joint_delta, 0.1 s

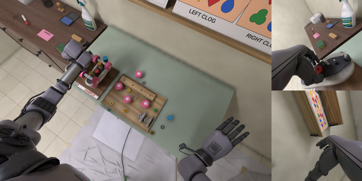R joints -26 0 136 123 21 -151, 444 -255 299, 75 -49 -44, 58 16 80, 96, tips 15 -12 123, 26 105 124, 5 106 125, -16 106 122, -40 102 103. L joints 6 35 82 -2 -85 86, 419 618 140, 0 0 -100, -3 -100 0, 37, tips 15 -19 124, 23 -70 126, 5 -70 125, -11 -40 66, -27 -38 59. Torso joints 602. Base. Head 33 69. Camera 207 30 869, 30 20 -93, 54 -84 0

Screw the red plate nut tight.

R500500500500500500500i500500500m500500500r500500500 L500498500497500499497t500497500i500500500m500501500r500500500l500500500 B500500500 E499500
